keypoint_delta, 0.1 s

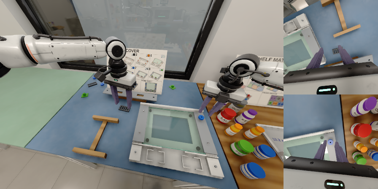R 330 408 283, 0 100 0, 88 0 -48, 34. L -94 370 306, -2 100 -8, -93 1 37, 61. Base. Camera 497, 0 71 71, 100 0 0

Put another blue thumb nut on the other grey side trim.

R500493500500500500500500500 L481501543511498500456499482 B500500500
